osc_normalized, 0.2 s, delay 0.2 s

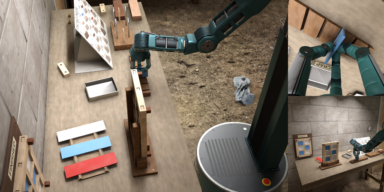R 579 -91 880, 0 -9 -100, -7 99 -9, 3, tips 0 -13 153, 8 4 152, -7 4 152. Base. Camera 662 1165 1926, -6 -72 -70, -100 9 -2

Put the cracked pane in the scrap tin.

[-0.001, 0.001, 0.017, 0.000, 0.000, 0.000, 1.00, 0.000, 0.000, 0.000, 0.000, 0.000, 0.000, 0.000, 0.000, 0.000, 0.000, 0.000, 0.000]
